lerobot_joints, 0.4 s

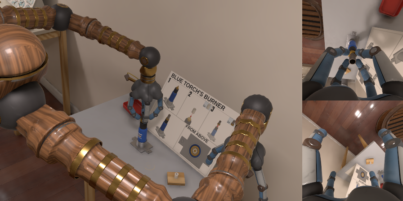R joints 74 75 -85 101 76 -98 -65, 635 -508 267, 0 0 -100, 0 100 0, 195, tips 0 -110 179, 109 0 179, 0 109 179, -109 0 179. L joints 24 77 -97 92 76 -83 -53, 681 11 168, 0 0 -100, 54 84 0, 32, tips 0 25 178, 26 0 179, 0 -26 179, -26 0 179. Torso joints 490. Base. Camera -116 -928 1107, 54 62 -57, 78 -61 8
{"right_j1.pos": 73.7, "right_j2.pos": 75.1, "right_j3.pos": -84.7, "right_j4.pos": 100.7, "right_j5.pos": 76.2, "right_j6.pos": -97.7, "right_j7.pos": -64.6, "right_grip.pos": 100, "right_thumb_x.pos": 0.0, "right_thumb_y.pos": -109.6, "right_thumb_z.pos": 178.9, "right_index_x.pos": 109.4, "right_index_y.pos": 0.0, "right_index_z.pos": 179.0, "right_middle_x.pos": 0.0, "right_middle_y.pos": 109.4, "right_middle_z.pos": 179.0, "right_ring_x.pos": -109.4, "right_ring_y.pos": 0.0, "right_ring_z.pos": 179.0, "left_j1.pos": 24.2, "left_j2.pos": 76.7, "left_j3.pos": -97.0, "left_j4.pos": 92.1, "left_j5.pos": 76.0, "left_j6.pos": -83.5, "left_j7.pos": -53.3, "left_grip.pos": 16, "left_thumb_x.pos": 0.0, "left_thumb_y.pos": 25.3, "left_thumb_z.pos": 178.4, "left_index_x.pos": 25.6, "left_index_y.pos": -0.2, "left_index_z.pos": 178.9, "left_middle_x.pos": 0.0, "left_middle_y.pos": -26.2, "left_middle_z.pos": 178.7, "left_ring_x.pos": -26.0, "left_ring_y.pos": -0.3, "left_ring_z.pos": 178.7, "t1.pos": 489.8, "forward.pos": 0.0, "left.pos": 0.0, "turn_left.pos": 0.0}

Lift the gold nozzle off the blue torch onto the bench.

{"right_j1.pos": 73.7, "right_j2.pos": 75.2, "right_j3.pos": -84.6, "right_j4.pos": 100.8, "right_j5.pos": 76.2, "right_j6.pos": -97.8, "right_j7.pos": -64.6, "right_grip.pos": 100, "right_thumb_x.pos": 0.0, "right_thumb_y.pos": -109.6, "right_thumb_z.pos": 178.9, "right_index_x.pos": 109.4, "right_index_y.pos": 0.0, "right_index_z.pos": 179.0, "right_middle_x.pos": 0.0, "right_middle_y.pos": 109.4, "right_middle_z.pos": 179.0, "right_ring_x.pos": -109.4, "right_ring_y.pos": 0.0, "right_ring_z.pos": 179.0, "left_j1.pos": 23.8, "left_j2.pos": 79.7, "left_j3.pos": -99.9, "left_j4.pos": 92.3, "left_j5.pos": 78.8, "left_j6.pos": -80.6, "left_j7.pos": -97.7, "left_grip.pos": 12, "left_thumb_x.pos": 0.0, "left_thumb_y.pos": 21.8, "left_thumb_z.pos": 178.4, "left_index_x.pos": 20.6, "left_index_y.pos": -0.2, "left_index_z.pos": 178.9, "left_middle_x.pos": 0.0, "left_middle_y.pos": -21.7, "left_middle_z.pos": 178.7, "left_ring_x.pos": -21.5, "left_ring_y.pos": -0.3, "left_ring_z.pos": 178.7, "t1.pos": 488.7, "forward.pos": 0.0, "left.pos": -0.1, "turn_left.pos": 0.0}
